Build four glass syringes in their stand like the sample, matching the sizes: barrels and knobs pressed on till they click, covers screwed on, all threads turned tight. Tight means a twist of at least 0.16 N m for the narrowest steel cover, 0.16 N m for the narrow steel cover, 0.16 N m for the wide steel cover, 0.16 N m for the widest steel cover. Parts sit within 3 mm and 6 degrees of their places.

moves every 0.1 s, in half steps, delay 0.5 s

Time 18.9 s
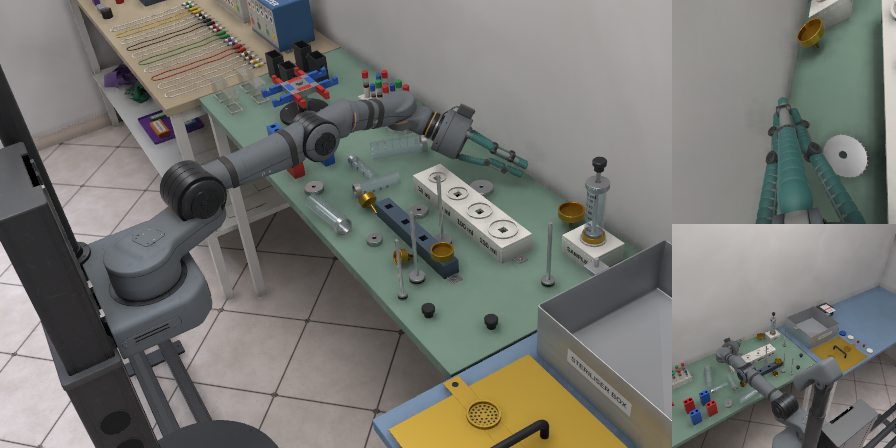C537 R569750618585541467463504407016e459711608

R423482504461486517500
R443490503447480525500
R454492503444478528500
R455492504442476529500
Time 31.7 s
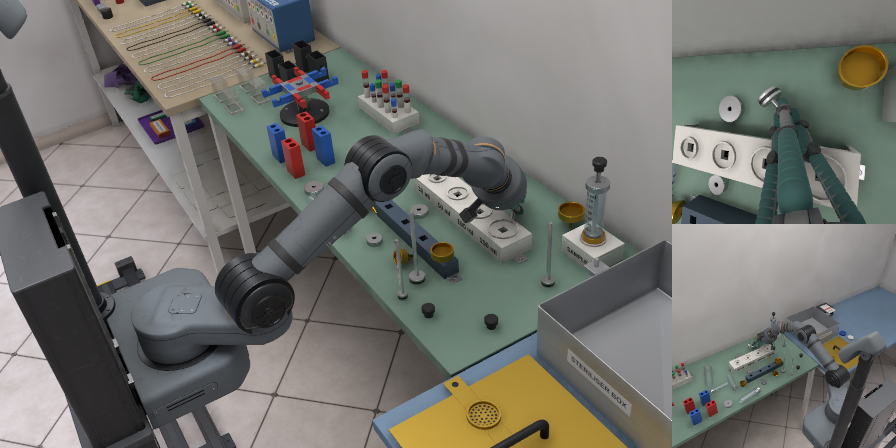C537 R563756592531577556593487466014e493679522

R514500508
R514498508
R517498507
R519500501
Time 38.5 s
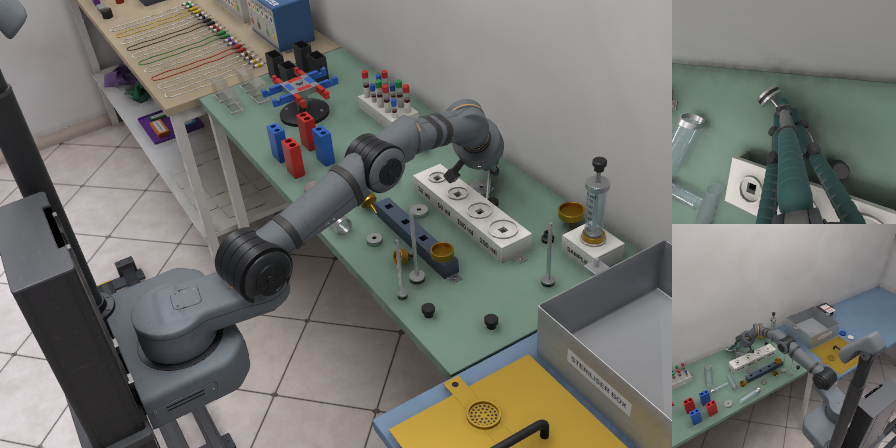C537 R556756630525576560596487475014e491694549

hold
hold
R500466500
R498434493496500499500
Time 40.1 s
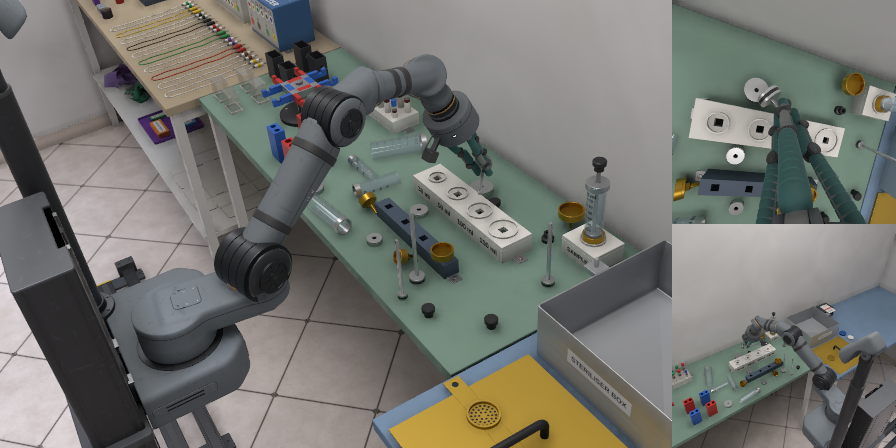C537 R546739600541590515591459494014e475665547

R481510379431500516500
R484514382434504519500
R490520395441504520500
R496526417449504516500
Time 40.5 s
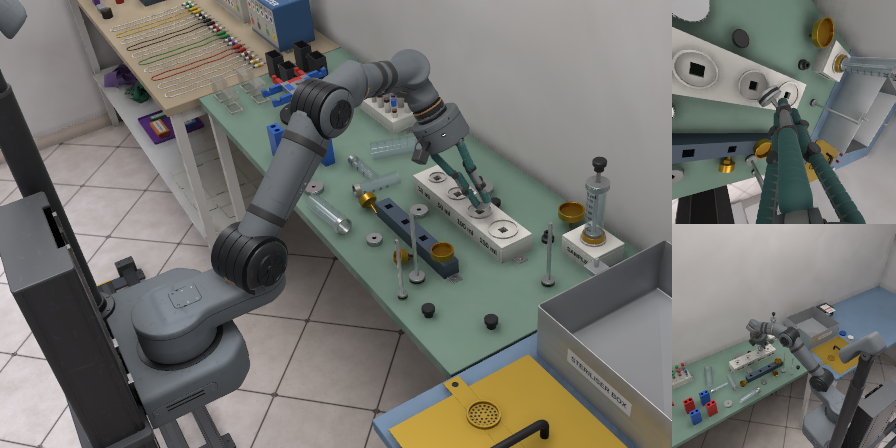C537 R541738573542586471591462517014e471664552

R499536448463504511500
R499544474477504508500
R500530489
hold
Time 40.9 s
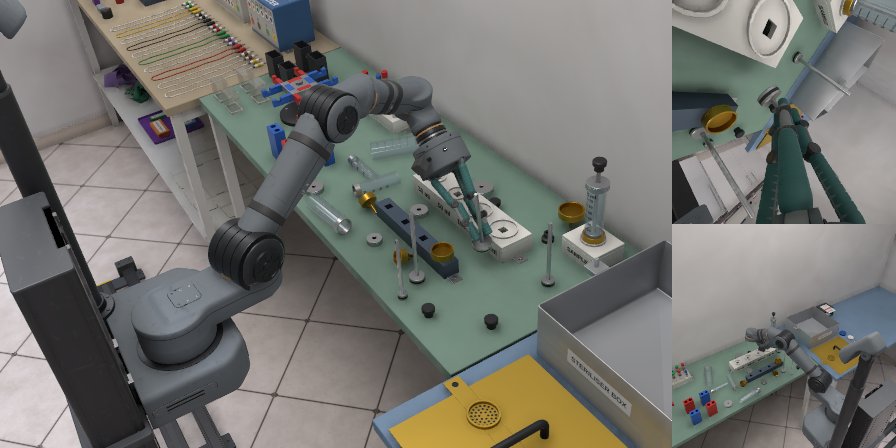C537 R538740547535565432593482531014e474671557

hold
hold
hold
hold
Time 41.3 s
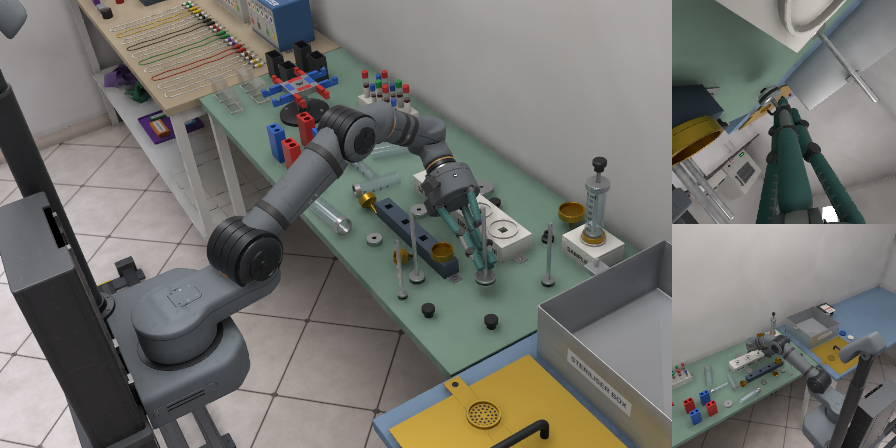C537 R538748535527546415595499530014e480686561

R501502509501500498500
R502506516501500496500
R502516511
R501526503
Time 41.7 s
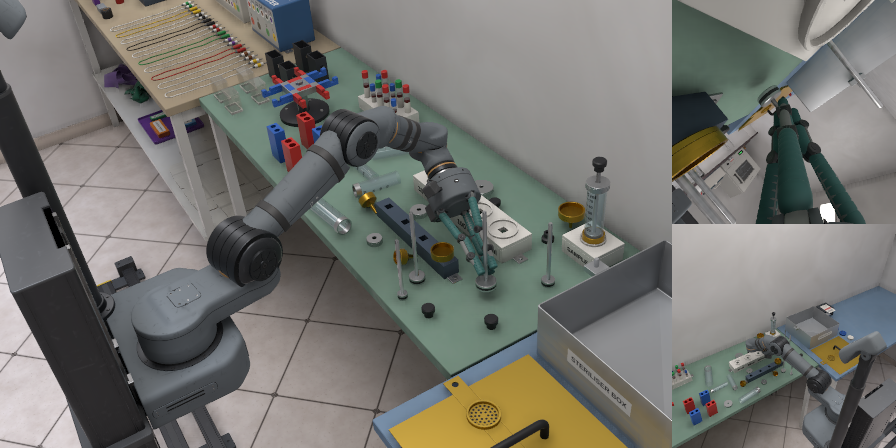C537 R538749534527546415595500531014e480687562

R501526498
R500518500
hold
hold
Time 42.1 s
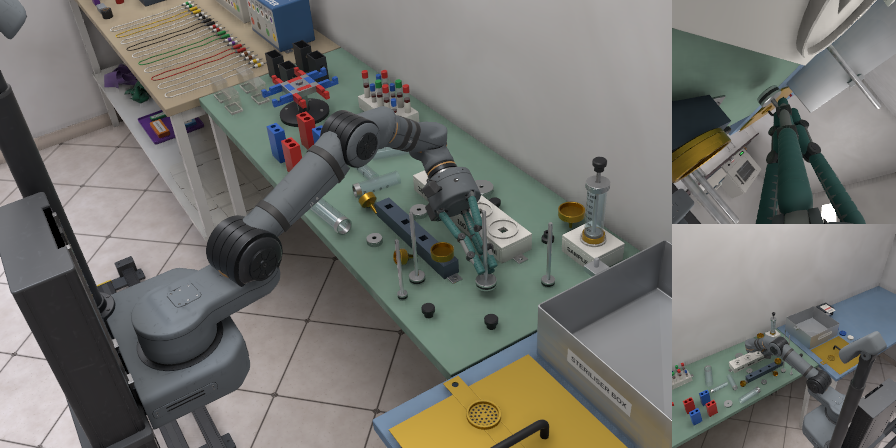C537 R538750536528546416595498530014e480689563

R500504500502500501516
hold
hold
hold
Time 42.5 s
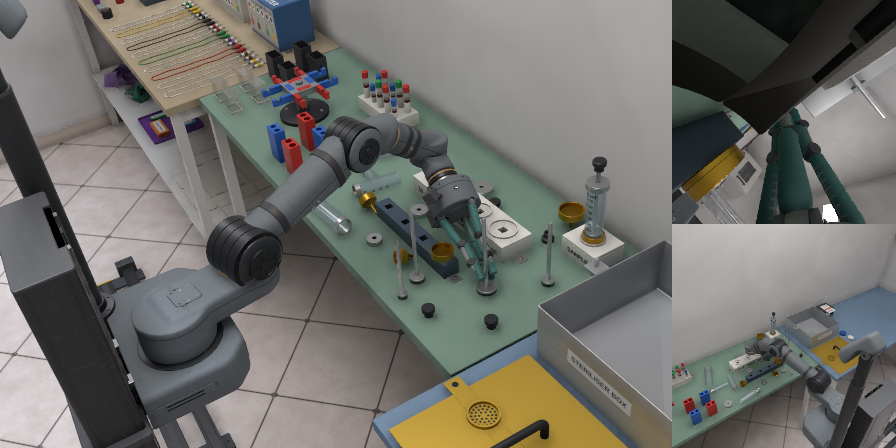C537 R538754536528545415595498530014e481691563

hold
hold
hold
hold
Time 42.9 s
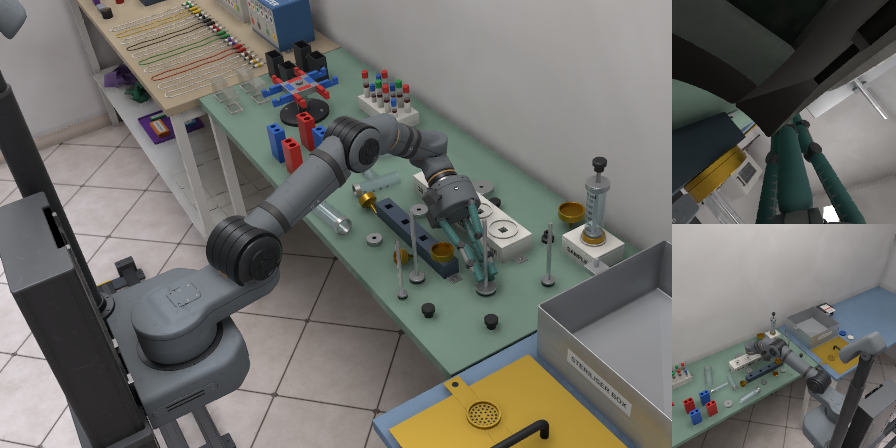C537 R538755536528546416595498530020e481691563

R491484529
R484470556501500498500
R483466566512502492500
R489470556524508482500
R504476538539514472500
R517484524547518469500
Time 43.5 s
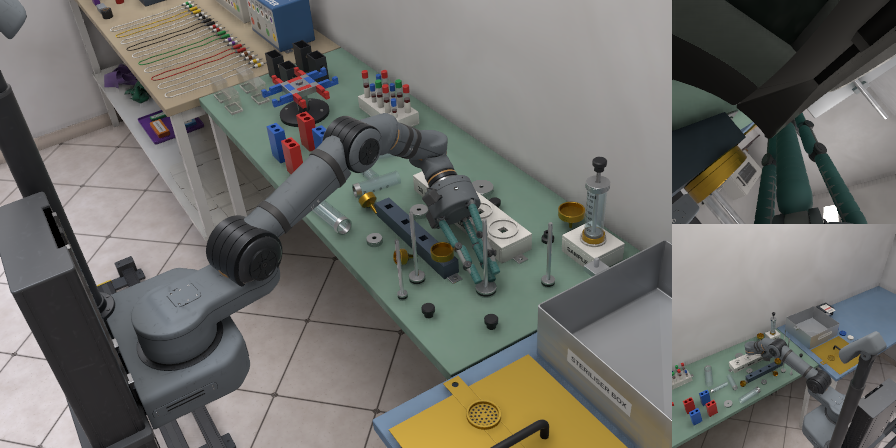C537 R538755536528546416595498530030e481691563

R524490516553522469500
R526494515555526470500e508444436
R529496514555528474500
R532496511556530477500
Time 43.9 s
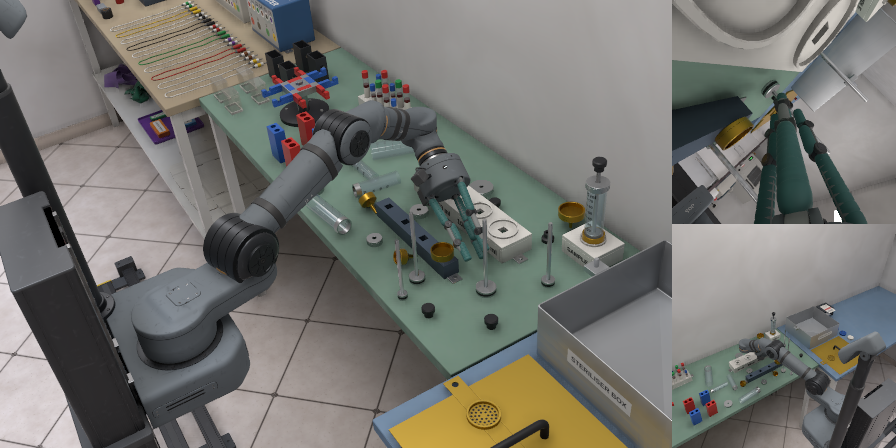C537 R535748548529552420596489527030e476688567

R532498512555532481500
R532500512554534482500
R532502511554536487500
R531502510555536491500
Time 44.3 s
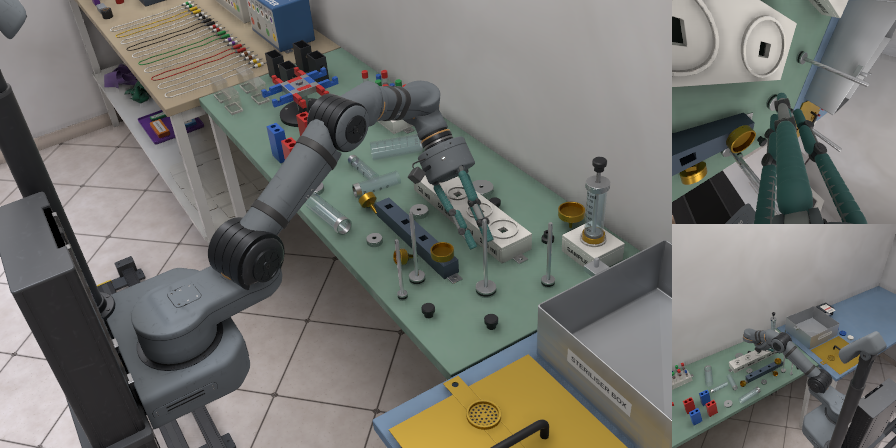C537 R540746554532575442592460498030e477673554

R532500511555538496500
R531502510555538498500
R532504511555540502500
R531504510554538506500
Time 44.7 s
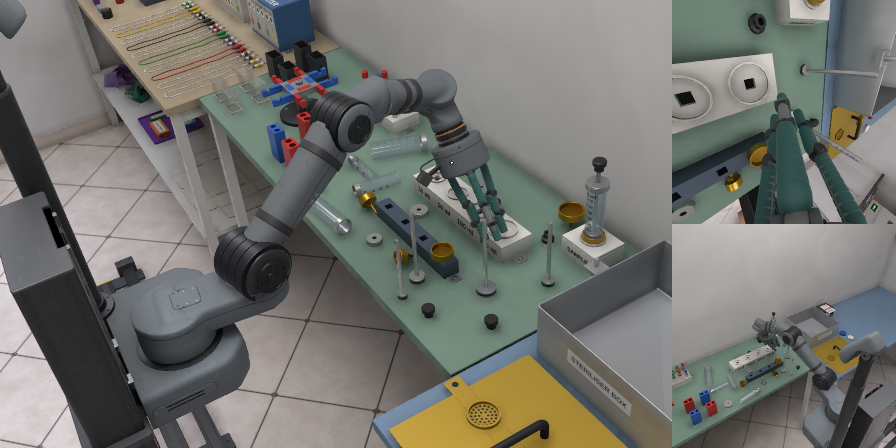C537 R546745556531588464582456464030e479668544

R535504509552538510500
R541506512549536511500
R555514513533524509500
R565522515
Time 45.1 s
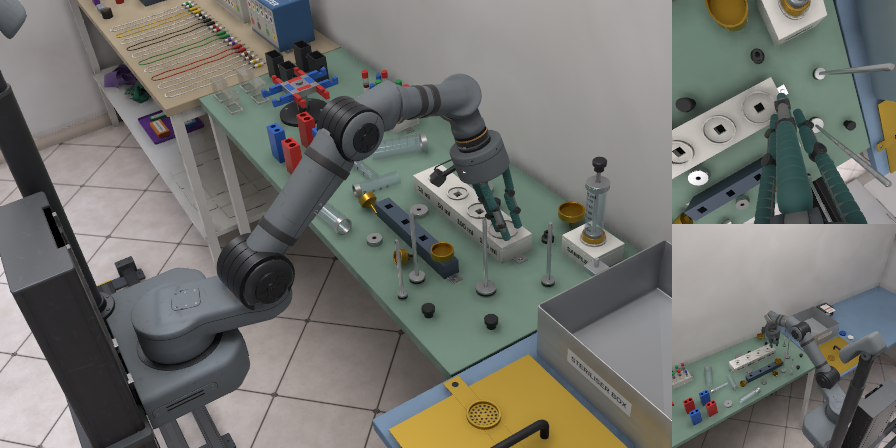C537 R552745559528596493565476428030e483664531

R553538519504502501500
R535544516
R519530507
hold
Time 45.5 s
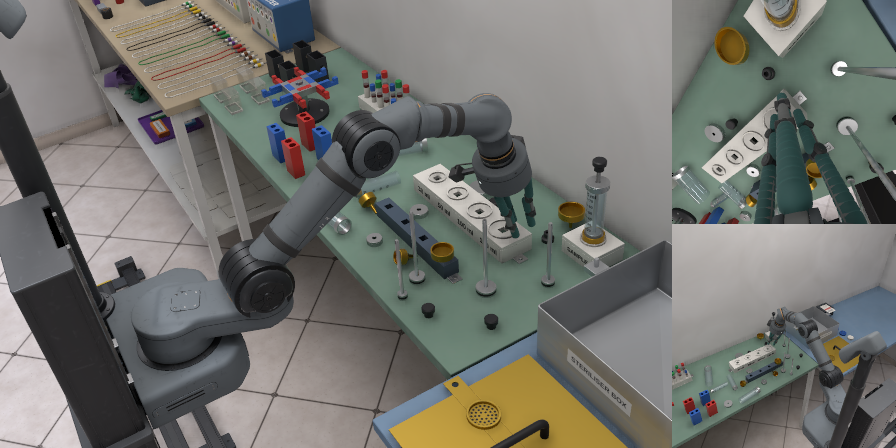C537 R559746562523595522542511410030e490667520

hold
hold
hold
hold
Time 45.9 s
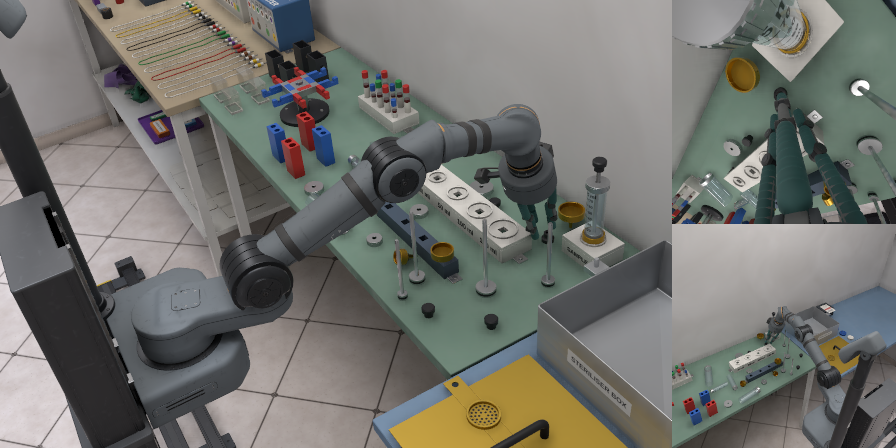C537 R570752565521594527537518409030e499683524

R502502501
hold
hold
hold
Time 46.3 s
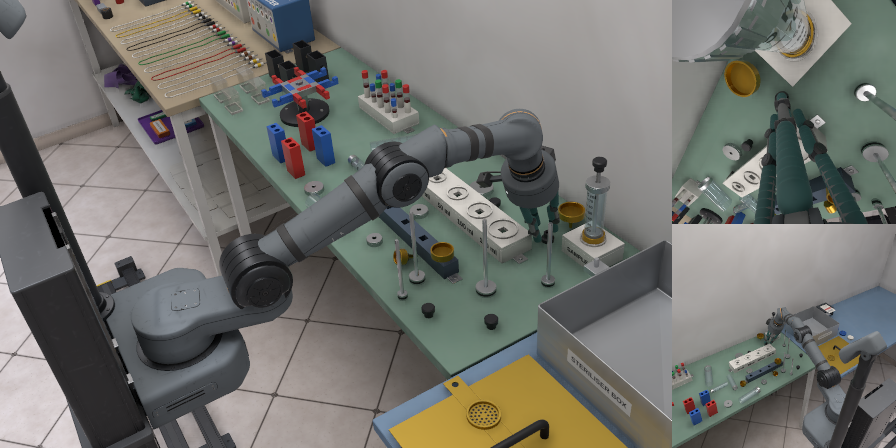C537 R571753565522594527537517409030e500684524

hold
R501504496
R504510495
R506522500
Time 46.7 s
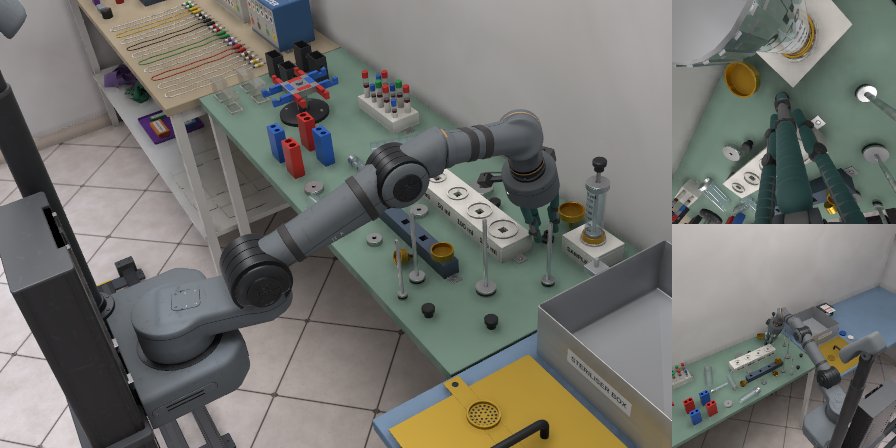C537 R571754566522594527537517409030e500685524

R508528507
R505522509
hold
hold
hold
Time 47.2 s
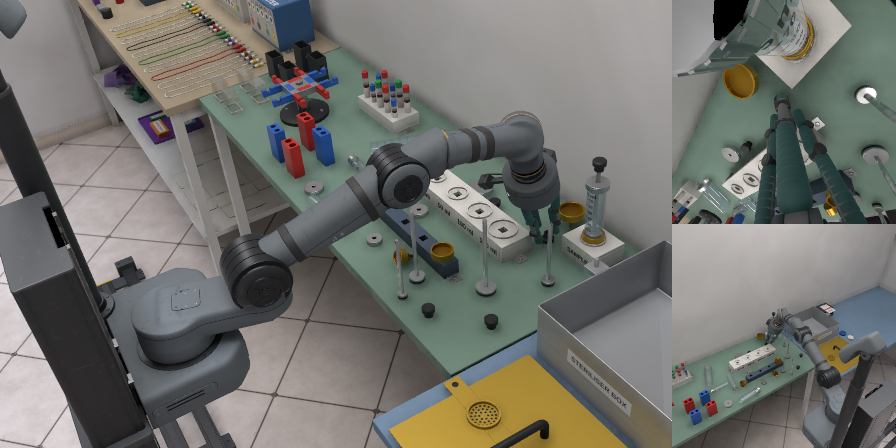C537 R572755565522594527537517409030e501687524

hold
hold
hold
hold
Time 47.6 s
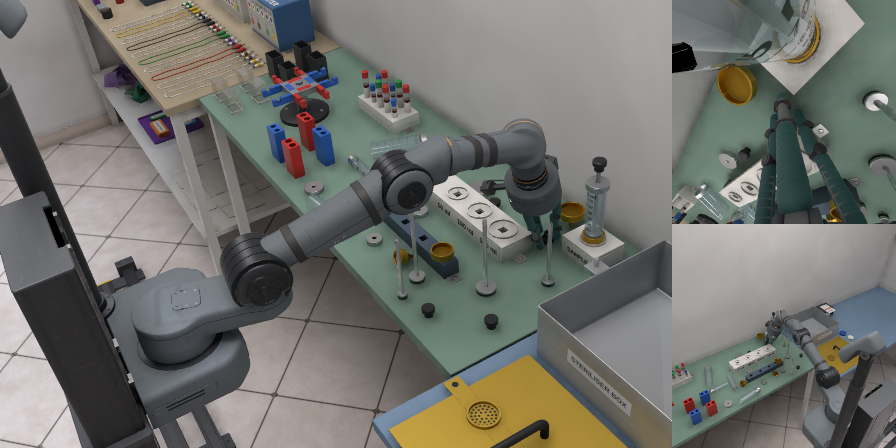C537 R572759566522594527537517409030e501689525

hold
R500500500500500500480
hold
hold
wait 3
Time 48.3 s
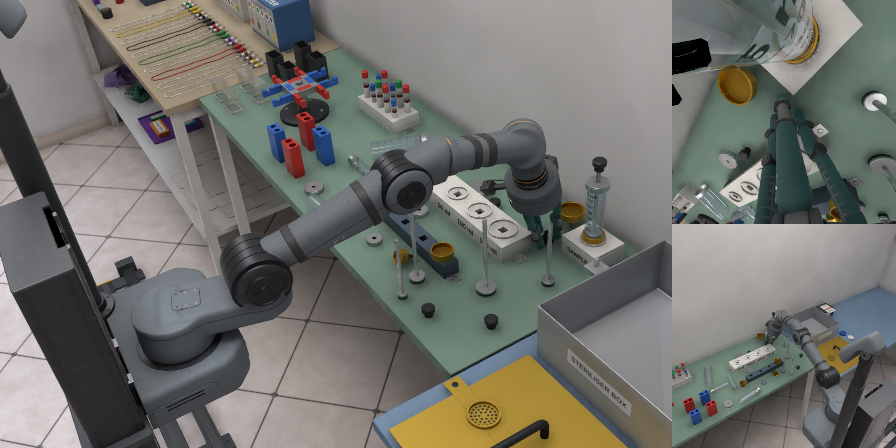C537 R572759566522594527537517409030e501689525

hold
hold
hold
hold
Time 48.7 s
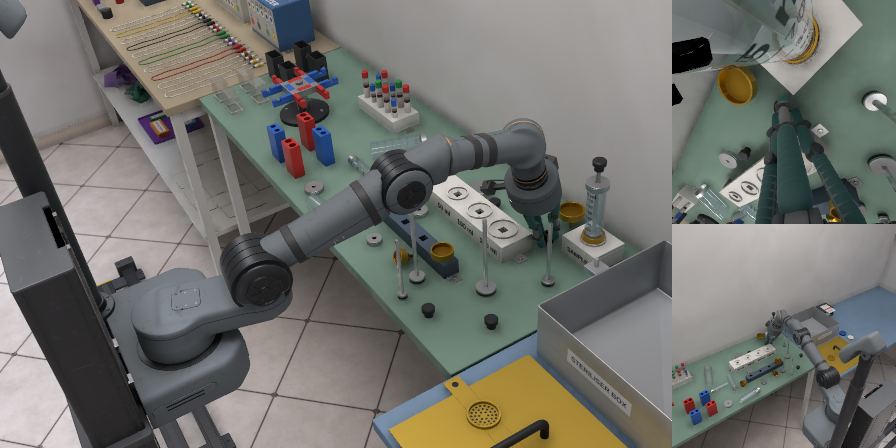C537 R572759566522594527537517409022e501689525

R501464496501500498500
R502426490
R499400474501500496500
R497394458502500494500
R487392439
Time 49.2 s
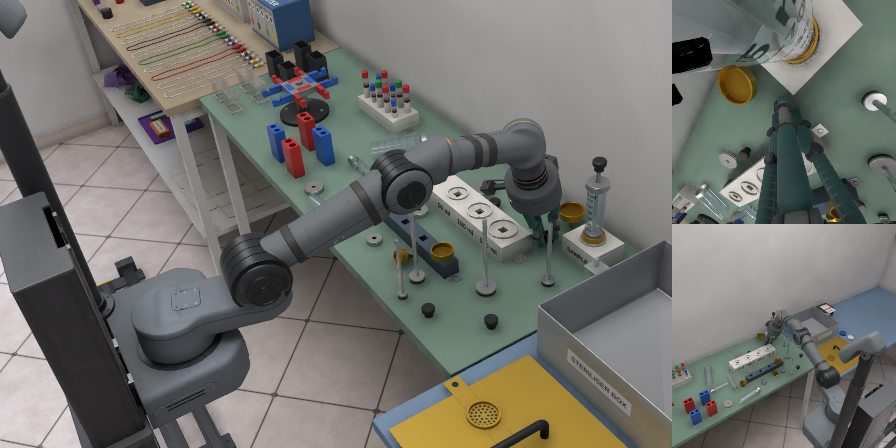C537 R572759566522594527537517409021e501689525

R477398427502502501500
R468416423509516510500
R462434423516534519500
R459456430525548525500
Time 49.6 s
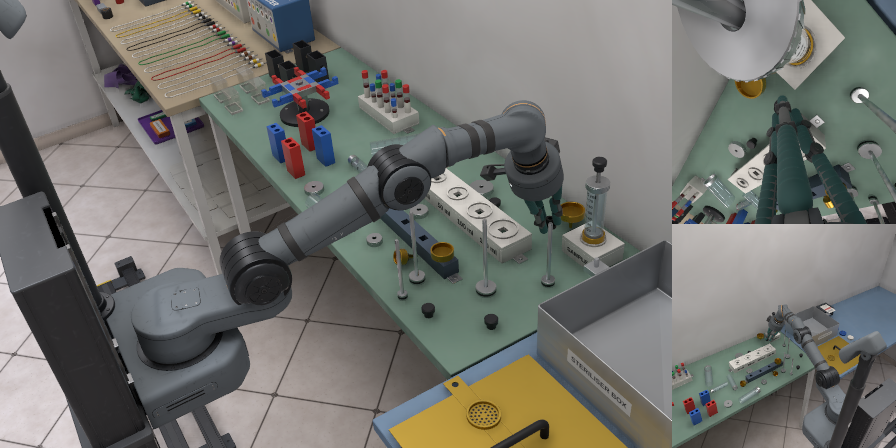C537 R573746564524593528538517409021e500684524

R458472438528556526500
R456482442528558526500
R454490441528558526500
R452498442530556527500
